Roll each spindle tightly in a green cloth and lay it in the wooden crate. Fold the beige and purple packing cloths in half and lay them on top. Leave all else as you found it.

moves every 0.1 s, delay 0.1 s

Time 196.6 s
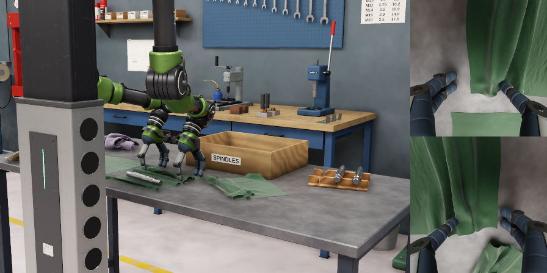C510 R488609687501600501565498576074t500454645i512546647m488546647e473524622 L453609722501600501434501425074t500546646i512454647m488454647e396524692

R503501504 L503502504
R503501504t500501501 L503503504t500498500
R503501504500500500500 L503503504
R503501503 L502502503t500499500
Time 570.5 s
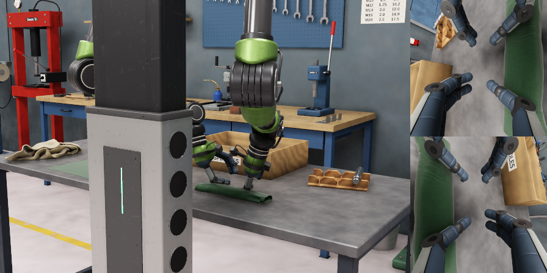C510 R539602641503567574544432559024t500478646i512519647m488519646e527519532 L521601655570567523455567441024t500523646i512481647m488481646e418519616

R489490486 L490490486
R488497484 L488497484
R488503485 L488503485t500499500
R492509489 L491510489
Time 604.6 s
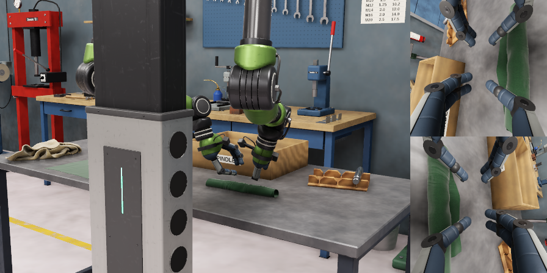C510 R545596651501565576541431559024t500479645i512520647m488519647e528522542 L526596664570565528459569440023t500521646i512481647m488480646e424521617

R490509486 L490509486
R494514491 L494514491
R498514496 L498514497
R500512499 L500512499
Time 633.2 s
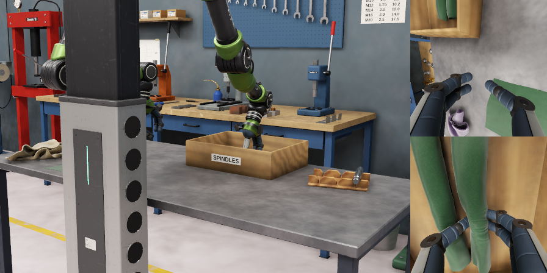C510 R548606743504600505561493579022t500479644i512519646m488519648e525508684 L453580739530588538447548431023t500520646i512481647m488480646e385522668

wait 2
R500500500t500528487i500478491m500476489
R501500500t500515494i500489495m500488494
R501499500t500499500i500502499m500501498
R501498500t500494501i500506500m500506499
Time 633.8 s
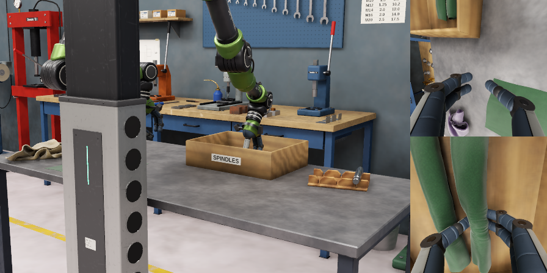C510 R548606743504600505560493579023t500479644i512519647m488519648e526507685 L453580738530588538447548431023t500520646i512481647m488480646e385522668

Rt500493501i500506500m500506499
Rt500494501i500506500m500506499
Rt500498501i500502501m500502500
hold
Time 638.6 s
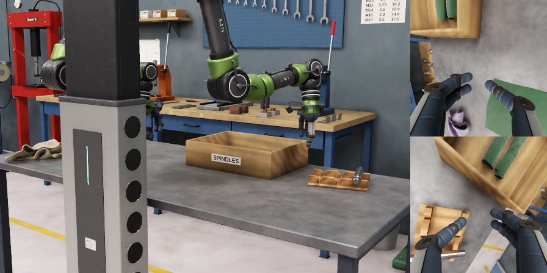C510 R592578694499593538492463592042t500470646i512529646m488529647e519527641 L453579738530588538447548431023t500520646i512481647m488480646e385522668

R526504479493480498500
R526504480493480498500
R526505480493480498500
R526505481493479498500
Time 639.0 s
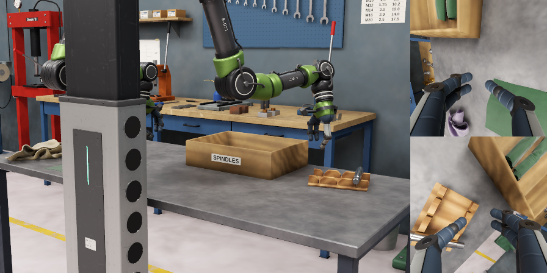C510 R600579687493595529470470591042t500470646i512529646m488529647e524526643 L453579738530588538447548431023t500520646i512481647m488480646e385522668

R526506480493479498500
R525506481493479498500
R524507482494479497500
R523508483494480496500
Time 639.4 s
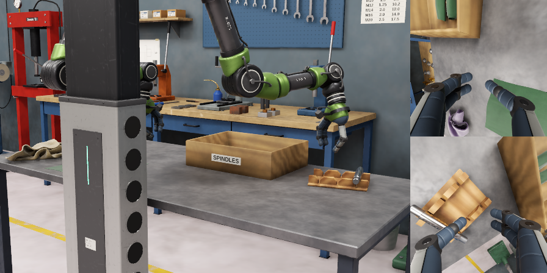C510 R609582681489597520449477583042t500470646i512529646m488529647e529524644 L453579738530588538447548431023t500520646i512481647m488480646e385522668

R523510484495480495500
R522511485495480494500
R522512485495480493500
R521512485495479493500
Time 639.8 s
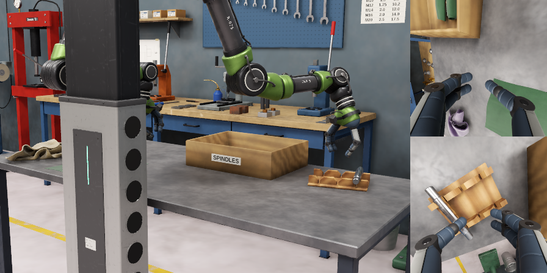C510 R617585676490599511430485570042t500470646i512529646m488529647e532523644 L453579738530588538447548431023t500520646i512481647m488480646e385522668

R521512485495479493500
R521512486496480494500
R520512487496481494500
R518511488496483494500
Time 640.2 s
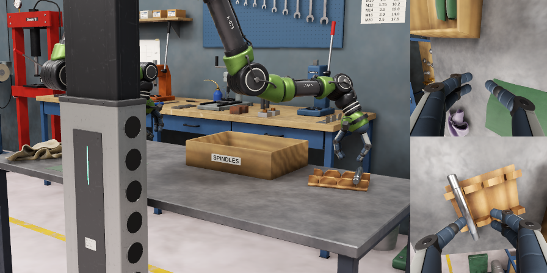C510 R624589671495600504415493552042t500470646i512529646m488529647e533523643 L453579738530588538447548431023t500520646i512481647m488480646e385522668

R515509490497485495500
R511506491498489496500
hold
hold
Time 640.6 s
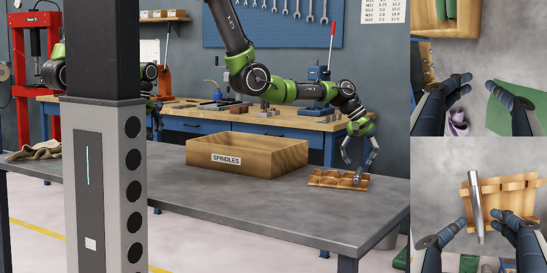C510 R630592668499600500408499538042t500470646i512529646m488529647e534522643 L453579738530588538447548431023t500520646i512481647m488480646e385522668

hold
hold
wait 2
R499499500500499500500
hold
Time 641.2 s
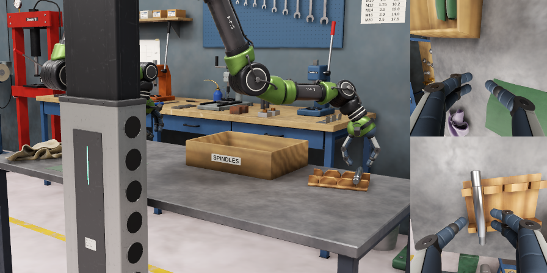C510 R630593667500600500407500537042t500470646i512529646m488529647e534523642 L453579738530588538447548431023t500520646i512481647m488480646e385522668

hold
R499499500
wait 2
R499502500
R499506500
R499512500
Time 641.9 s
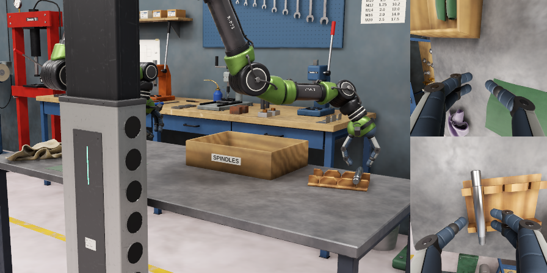C510 R630593668500600500407500536042t500470646i512529646m488529647e534523642 L453579738530588538447548431023t500520646i512481647m488480646e385522668

R499517500
R499521500
R499522500
R499518500
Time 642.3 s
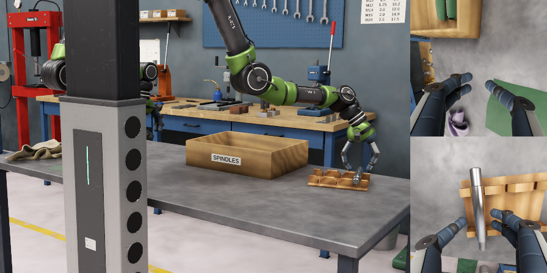C510 R630598668500600500407500536042t500470646i512529646m488529647e536522643 L453579738530588538447548431023t500520646i512481647m488480646e385522668

R499513500
R499507500
hold
hold
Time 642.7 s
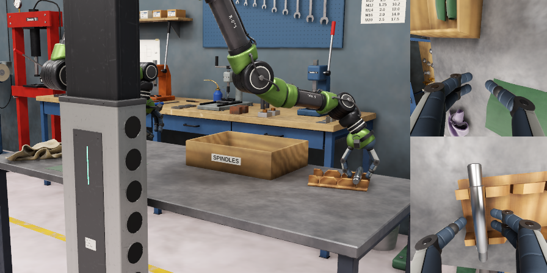C510 R630603668500600500407500536042t500470646i512529646m488529647e537521643 L453579738530588538447548431023t500520646i512481647m488480646e385522668

hold
Rt500504500i500496500m500496500
Rt500505500i500495500m500495500
Rt500505500m500495500
Rt500505500i500495500m500495500
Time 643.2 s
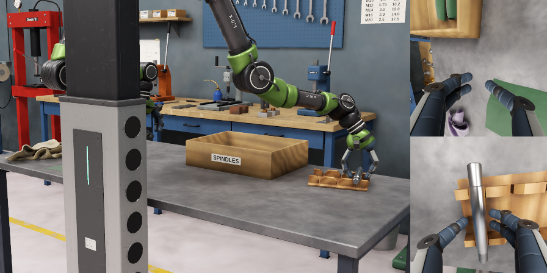C510 R630604668500600500407500536035t500474646i512526646m488525647e537521644 L453579738530588538447548431023t500520646i512481647m488480646e385522668

Rt500505500i500495500m500495500
Rt500505500m500495500
Rt500505500i500495500m500495500
Rt500505500i500495500m500498500
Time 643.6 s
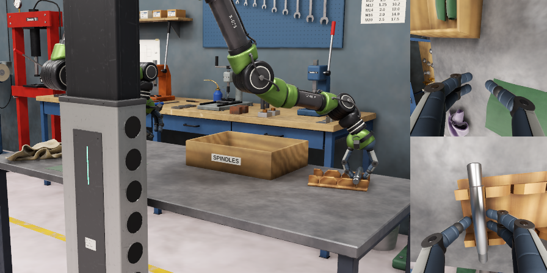C510 R630604668500600500407500536024t500479645i512521646m488521647e537521644 L453579738530588538447548431023t500520646i512481647m488480646e385522668

Rt500505500i500501500m500500499
Rt500505498i500496498m500495498
Rt500516493i500487495m500485495
Rt500526486i500477491m500477491
Rt500528484i500475490m500474489
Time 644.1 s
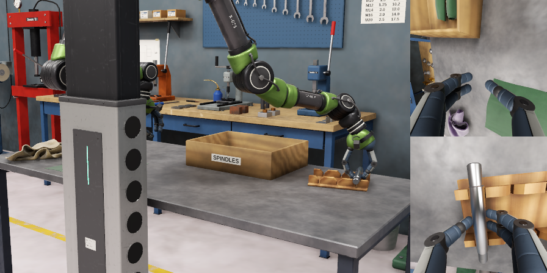C510 R630604668500600500407500536019t500483645i512520646m488519646e537521644 L453579738530588538447548431023t500520646i512481647m488480646e385522668

hold
hold
Rt500526486
hold
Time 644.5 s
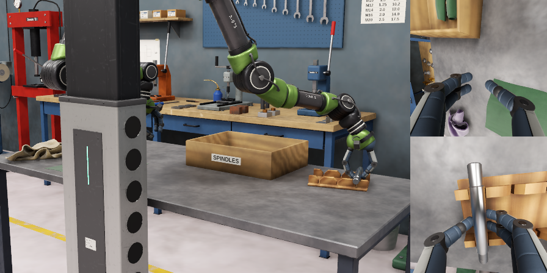C510 R630604668500600500407500536017t500484644i512519646m488519646e537521644 L453579738530588538447548431023t500520646i512481647m488480646e385522668

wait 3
R499497500
hold
hold
R499491500
R498484499 L498500500
R496474498500502500500 L497500500
R491468495500504501500
R482465491501509502500 L496500501
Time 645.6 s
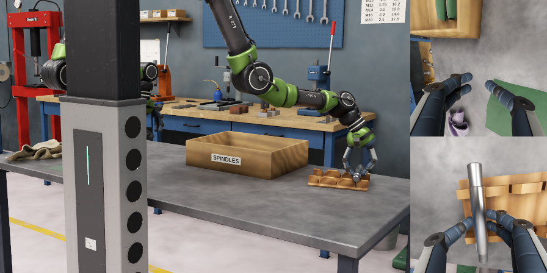C510 R630602668500600500407500536017t500484644i512519646m488519646e536522643 L453579738530588538447548431023t500520646i512481647m488480646e385522668

R472469487502513504500 L496501501
R464478486503517504500 L495501501
R458489487504519505500 L495501501
R455496488504520505500 L494501502
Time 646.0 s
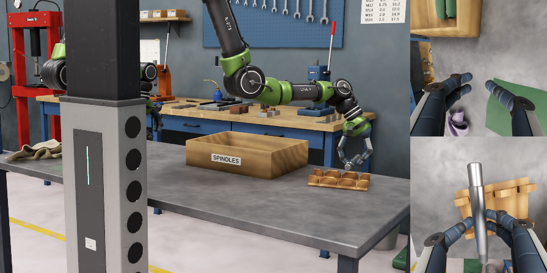C510 R623591664497600502412496548017t500484644i512519646m488519646e529525640 L452580739530588538447548431023t500520646i512481647m488480646e385522667

R454499489504520504500 L494501502
R454500489504520504500 L494501502
R453500489504520504500 L494501502
R453500489505520505500 L493501502
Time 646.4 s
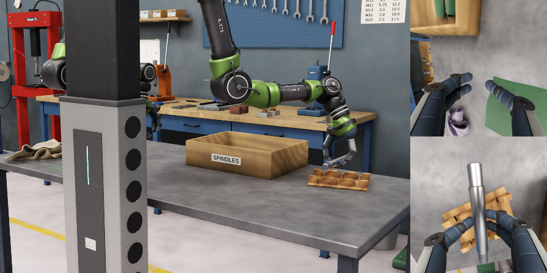C510 R609591661494599508425490566017t500484644i512519646m488519646e519528636 L451580739530588538447548431023t500520646i512481647m488480646e386521666

R453500489505520505500 L493501502
R453501489505520505500 L493501502
R454501490504520504500 L494501502
R453501492504520504500 L493502502
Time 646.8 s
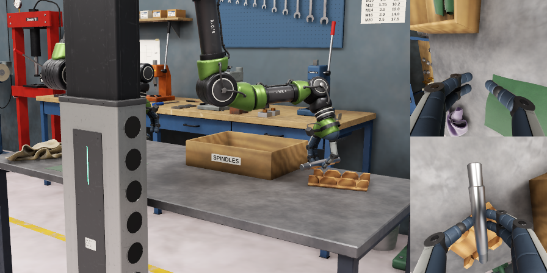C510 R594592657491598515443483580017t500484644i512519646m488519646e508530632 L449581740530588538447548431023t500520646i512481647m488480646e387521665

R453500494503520503500i500475489 L493502502
R453501497503521502500 L493502502
R453501500502521501500 L493501502
R453502502502521501500 L493501502
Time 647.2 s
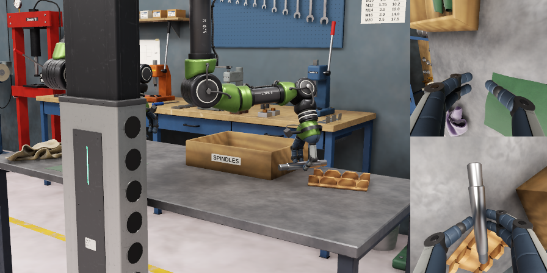C510 R579593656492597521463478590017t500484644i512519646m488519646e497530627 L447581741530588538447548431023t500520646i512481647m488480646e388521663

R453501503502521501500 L494501502
R453501504502521501500 L494501502
R453501504501521500500 L494501502
R453502504501520500500 L494501502
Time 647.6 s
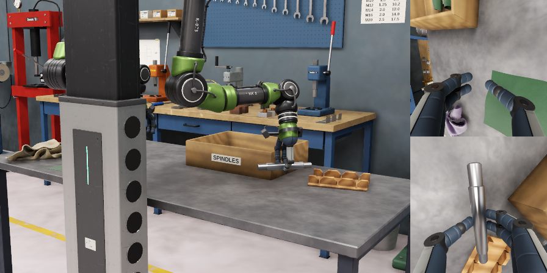C510 R564594657497597524486475596017t500484644i512519646m488519646e486529622 L445582742530588538447548431023t500520646i512481647m488480646e389521662

R453502504501520500500 L494501502
R453502504502521501500 L495501502
R454502504502521501500 L496501502
R455502506502521501500 L496501501
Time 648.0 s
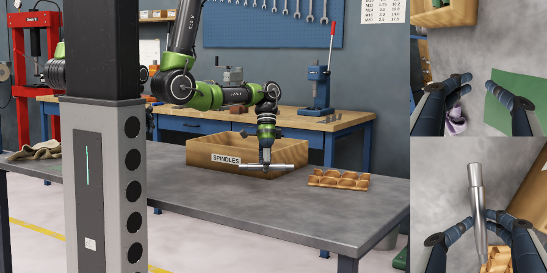C510 R549595658503597525508474596017t500484644i512519646m488519646e477526613 L444582743530588538447548431023t500520646i512481647m488480646e390521661

R455502508502520500500 L497501501
R457501514501517500500 L497500501
R458500519500513501500 L498500501
R460500524500509501500
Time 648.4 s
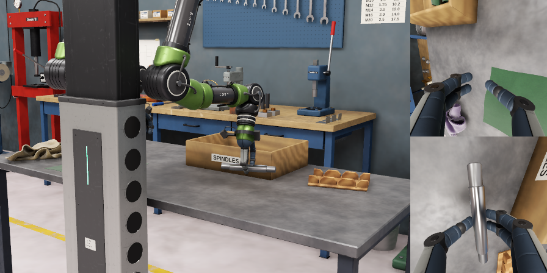C510 R534596661509596526530473592017t500484644i512519646m488518646e474523603 L443582743530588538447548431023t500520646i512481647m488480646e391521660

R461500527499507501500 L499500500
R461501529499507501500
R462500530499507502500 L499500500
R462500530499507502500
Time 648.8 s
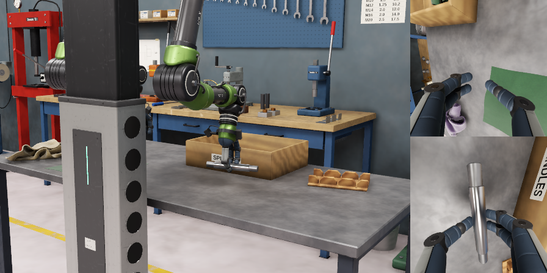C510 R522597669511597524539474588017t500484644i512519646m488518646e483523596 L442582743530588538447548431023t500520646i512481647m488480646e391521660

R462500531499507502500
R462500531499507501500
R462500531499507501500
R462500531500507501500
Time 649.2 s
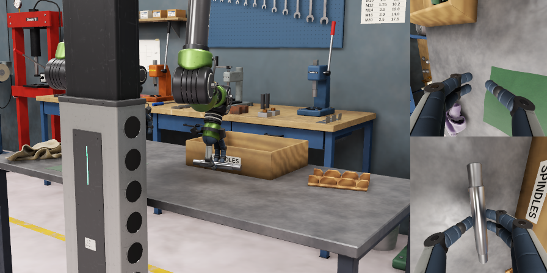C510 R509597679512597521546476585017t500484644i512519646m488518646e494525599 L442582743530588538447548431023t500520646i512481647m488480646e391521660

R462500531500507501500
R462500531500507502500
R462500530499507502500
R464499528499507502500
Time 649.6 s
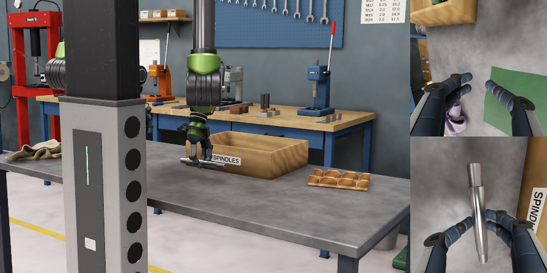C510 R497598689513597519553477582017t500484644i512519646m488518646e500528607 L442582743530588538447548431023t500520646i512481647m488480646e391521660

R467499526499506501500
R473499521499505501500t500526487i500475488
R479499516
R487498509500502501500
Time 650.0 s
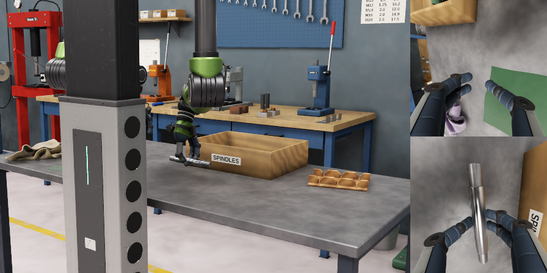C510 R487599696513598517559479578017t500484644i512519646m488518646e502529617 L442582743530588538447548431023t500520646i512481647m488480646e391521660

hold
hold
hold
hold
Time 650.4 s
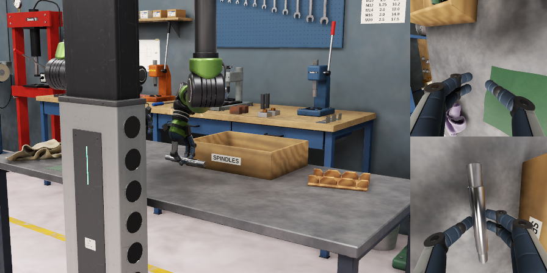C510 R483599700513598516561479577017t500484644i512518646m488518646e502530620 L442582743530588538447548431023t500520646i512481647m488480646e391521660

hold
R501499499
R502500499
hold
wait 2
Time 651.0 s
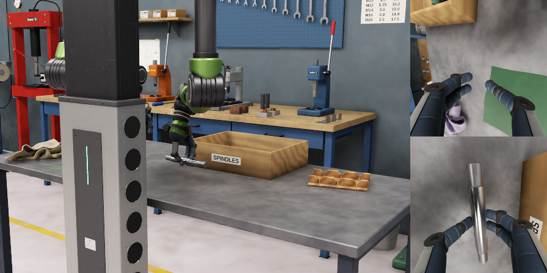C510 R484599700513598516561479577017t500484644i512518646m488518646e502530620 L442583743530588538447548431023t500520646i512481647m488480646e391521660

hold
B498504500
B495511500
B491521500
B487531500
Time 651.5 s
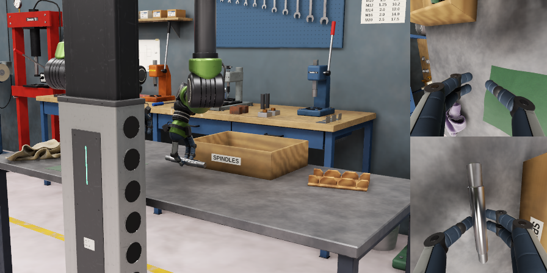C510 R483599700512598516561480577017t500484644i512518646m488518646e500530620 L441582744529588538447548431023t500520646i512481647m488480646e389521661

B483540500
B479548500
B476555500
B474560499
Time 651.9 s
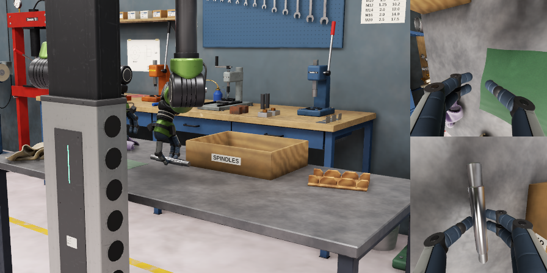C510 R466599704512598516561479577017t500484644i512518646m488518646e484530624 L425582748529588538447548431023t500520646i512481647m488480646e374520664

B473563499
B472565500
R499498500 B472566500
B472565500
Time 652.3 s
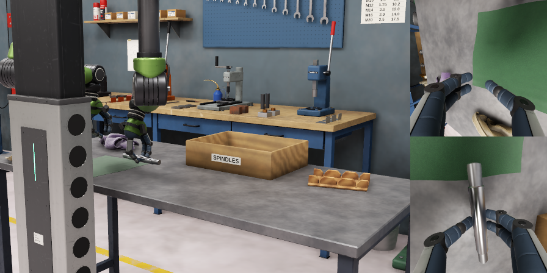C510 R439599711513598516561479577017t500484644i512518646m488518646e457530631 L398582754530588538447548431023t500520646i512481647m488480646e346521671

B473563499
B474560500
B477555500
B480547500
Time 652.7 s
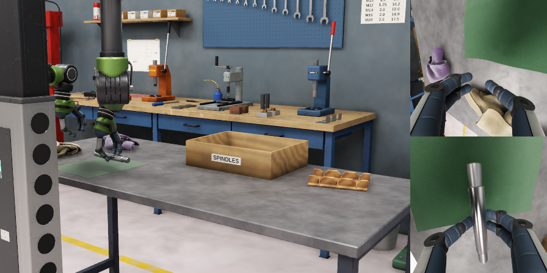C510 R411599718513598516561479577017t500484644i512518646m488518646e429530638 L370583761530588538447548431023t500520646i512481647m488480646e319521678

B483539499
B486531500
B490522500
B495512500
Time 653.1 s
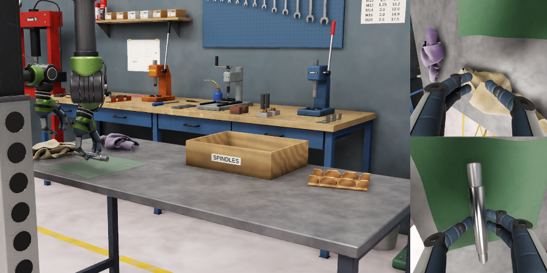C510 R393599722513598516561479577017t500484644i512518646m488518646e411530642 L352583766530587538447548431023t500520646i512481647m488480646e301521683

hold
hold
hold
hold
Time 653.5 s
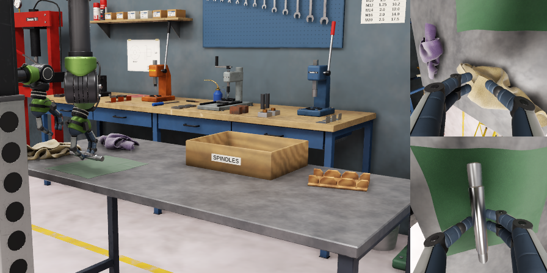C510 R390599723513598516561479577017t500484644i512518646m488518646e408530643 L348582767530587538447548431023t500520646i512481647m488480646e297520684

hold
hold
hold
hold
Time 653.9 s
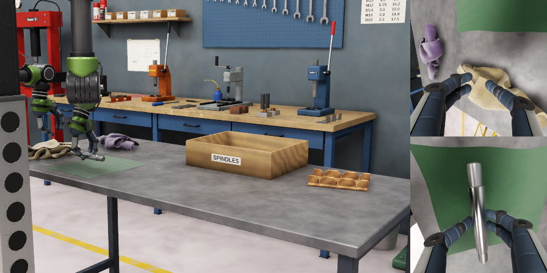C510 R390599723513598516561479577017t500484644i512518646m488518646e408530643 L349583767530588538446548431023t500520646i512481647m488480646e298521684

hold
hold
R500496499 L500497499
R500490499e500492500 L500491499e500492500
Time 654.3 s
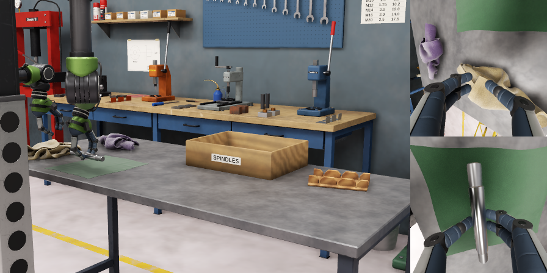C510 R390599723513598516561479577017t500484644i512518646m488518646e408530643 L349582767530588538446548431023t500520646i512481647m488480646e298521684

R499483499e500485500 L499485499e500485500
R499480499e500480500 L499482499e500481500
R499485499e500485500 L500487499e500485500
R500491499 L500493499
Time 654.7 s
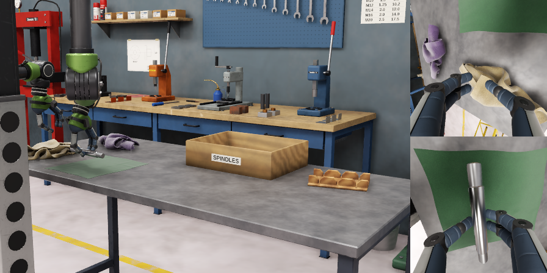C510 R390595723513598516561479577017t500484644i512518646m488518646e408526643 L349579767530588538446548431023t500520646i512481647m488480646e298517684

hold
Rt500525488i500475488
hold
hold
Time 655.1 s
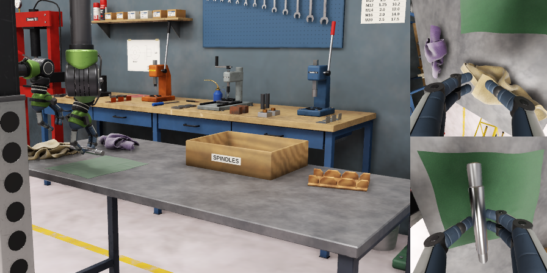C510 R390594723513598516561479577017t500484644i512518646m488518646e408524643 L349577767530588538446548431023t500520646i512481647m488480646e298515684

R497502501
R495507502500499500500
R495513502499499501500
R497517502497499502500
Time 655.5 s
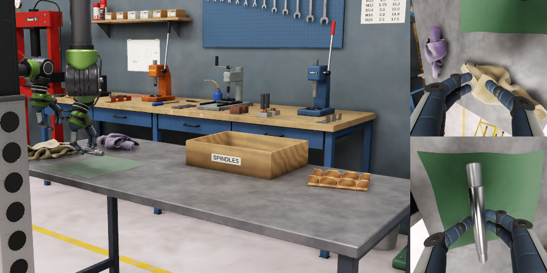C510 R390595723513598516561479577017t500483645i512518646m488518646e408524644 L349577767530588538446548431023t500520646i512481647m488480646e298515684

R499520501495500504500
R500520501494500505500
R500519500493500505500
R500517500493500505500
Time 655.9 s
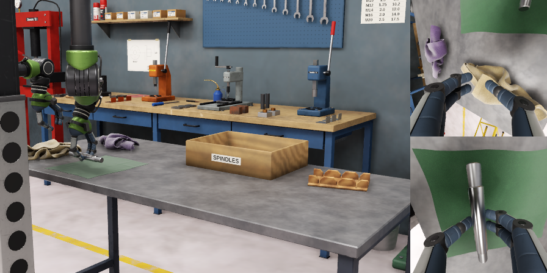C510 R389600724510599513561484578017t500483645i512518646m488518646e407524648 L349577767530588538446548431023t500520646i512481647m488480646e298515684

R500514500494500505500
R500511499495500505500
R500507499496500503500
R500505499497500502500
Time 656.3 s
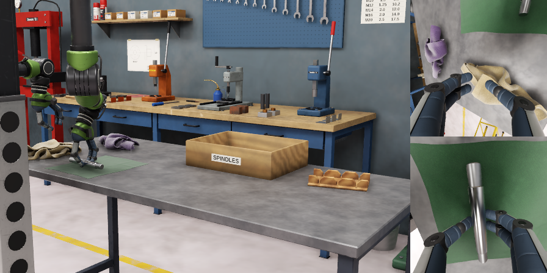C510 R389607724503600505561494579017t500483645i512518646m488518646e406525653 L349577767530588538446548431023t500520646i512481647m488480646e298515684

hold
hold
hold
hold
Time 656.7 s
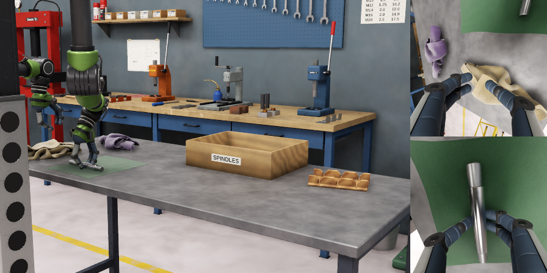C510 R389609724502600502562497579017t500483645i512518646m488518646e406525655 L349577767530588538446548431023t500520646i512481647m488480646e298515684

R500500499t500514494i500487495m500487495
Rt500501500i500499500m500499500
Rt500499500i500501500m500501500
Rt500497500i500503500m500503500
Rt500497500i500503500m500503500
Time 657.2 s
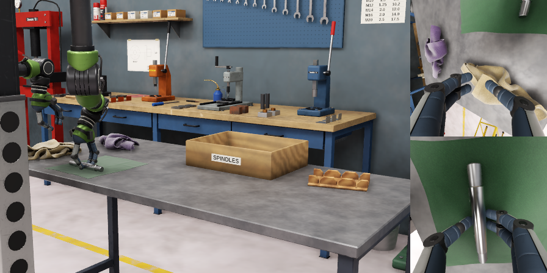C510 R389609724502600502561497579021t500481645i512520646m488520647e406524656 L349577767530588538446548431023t500520646i512481647m488480646e298515684

Rt500494500i500505500m500505500
Rt500494500i500504500m500504500
Ri500502500
Ri500501500
